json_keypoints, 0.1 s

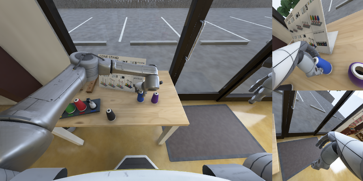R 364 -499 343, -1 0 -100, 64 -77 0, 60, tips 12 12 134, 26 89 136, 7 89 135, -11 43 71. L 593 -49 87, 0 0 -100, -82 -58 0, 37, tips 14 -23 134, 25 -76 135, 7 -77 135, -11 -45 61. Base. Camera 134 -5 639, 67 -1 -74, -2 -100 0
{"right": {"points": [365.0, -498.8, 462.8, 338.5, -468.1, 342.9, 390.1, -529.9, 342.7], "thumb": [12.3, 12.3, 134.1], "index": [25.6, 89.1, 135.8], "middle": [6.9, 88.8, 135.0], "ring": [-10.6, 43.3, 71.0]}, "left": {"points": [592.7, -48.6, 206.5, 569.8, -64.9, 86.4, 616.1, -32.2, 86.6], "thumb": [14.1, -23.3, 134.1], "index": [25.3, -75.7, 135.0], "middle": [7.2, -76.6, 135.1], "ring": [-10.6, -45.3, 61.0]}, "base": [0.0, 0.0, 0.000]}

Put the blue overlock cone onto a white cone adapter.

{"right": {"points": [364.7, -498.9, 462.9, 338.2, -468.1, 343.0, 389.9, -530.0, 342.8], "thumb": [12.2, 12.9, 134.1], "index": [25.6, 89.3, 135.8], "middle": [6.8, 88.8, 135.0], "ring": [-10.7, 43.3, 71.1]}, "left": {"points": [591.2, -37.1, 232.5, 574.2, -49.0, 112.5, 608.6, -24.8, 112.6], "thumb": [14.1, -32.7, 131.9], "index": [24.8, -72.7, 134.4], "middle": [7.1, -71.9, 133.6], "ring": [-10.6, -46.3, 60.5]}}
